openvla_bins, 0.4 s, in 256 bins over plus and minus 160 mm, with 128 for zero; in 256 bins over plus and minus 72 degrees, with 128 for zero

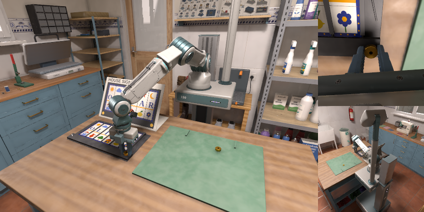R -143 201 754, 3 90 43, 94 12 -32, 23. Base. Camera 531, -3 -90 -43

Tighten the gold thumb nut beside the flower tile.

128 129 128 126 70 101 89 128 128 128
